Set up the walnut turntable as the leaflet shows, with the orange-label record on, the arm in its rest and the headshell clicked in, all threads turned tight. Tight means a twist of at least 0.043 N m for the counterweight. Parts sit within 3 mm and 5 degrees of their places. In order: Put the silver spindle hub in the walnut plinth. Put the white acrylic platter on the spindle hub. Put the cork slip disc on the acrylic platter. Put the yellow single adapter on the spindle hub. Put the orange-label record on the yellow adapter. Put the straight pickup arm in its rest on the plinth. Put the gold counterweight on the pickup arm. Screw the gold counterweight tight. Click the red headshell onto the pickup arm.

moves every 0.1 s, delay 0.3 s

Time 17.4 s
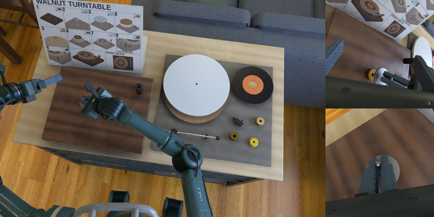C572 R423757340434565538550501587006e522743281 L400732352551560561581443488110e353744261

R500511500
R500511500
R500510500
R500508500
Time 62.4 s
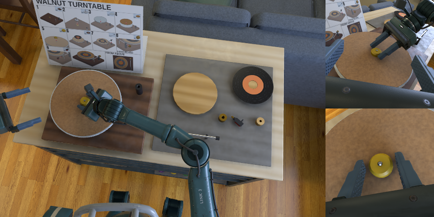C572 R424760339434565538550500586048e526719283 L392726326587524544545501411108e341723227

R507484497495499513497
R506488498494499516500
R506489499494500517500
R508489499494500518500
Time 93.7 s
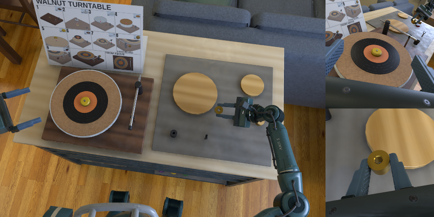C572 R554770335424559529513470594031e599730244 L392726326587524544545501411108e341723228

R464488522517498495500
R461489523516498495500
R459489524516497495500
R458490524517497495500e483497522
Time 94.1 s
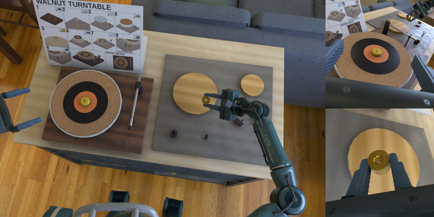C572 R540764344427556540505446584031e597730247 L392726326587524544545501411108e341723228

R458492524517498495500
R457493523517498495500
R458495522516497495500
R459496521516497495500
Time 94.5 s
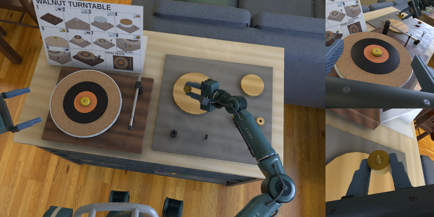C572 R522760355429550550497427568031e591729256 L392726326587524544545501411108e341723228

R460497520516498495500
R461498517517498495500
R463500515517498495500
R466501512516498495500
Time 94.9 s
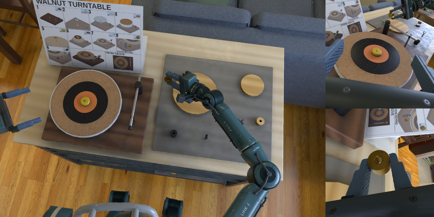C572 R503757364430542559488413547031e581730266 L392726326587524544545501411108e341723227

R470502510516497495500
R475503507515497495500
R480503504513498496500
R486501501510499497500
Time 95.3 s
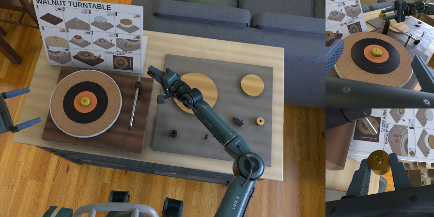C572 R487757370431531565479405523031e570733273 L392726326587524544545501411108e341723227

R492501500506499498500
hold
R499501500
hold
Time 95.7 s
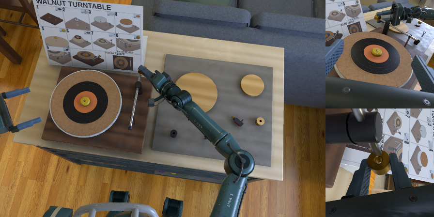C572 R479758372430523568473404505031e564737276 L392726326587524544545501411108e341723227

hold
R500498497
R499497494
R499497493
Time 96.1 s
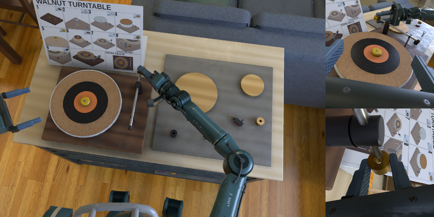C572 R478758372430523568473404504031e563738276 L392726326587524544545501411108e341723227

R499499493
R500500494
R500500494
R500500495
